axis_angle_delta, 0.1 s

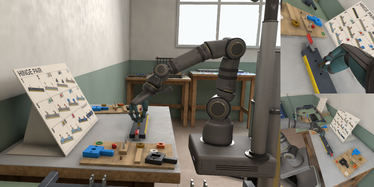R 408 154 54, 1 5 -100, 86 50 3, 5, tips 13 28 104, 20 43 106, 5 46 105. Base. Camera 336 1143 327, 7 -98 -17, -100 -7 2

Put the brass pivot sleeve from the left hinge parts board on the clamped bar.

position: 0.0 -0.1 -0.7; gripper: 0.0; thumb: 0.2 0.9 -0.2; index: -0.1 -0.2 -0.2; middle: 0.0 -0.3 -0.1
base: 0.0 0.0 0.0
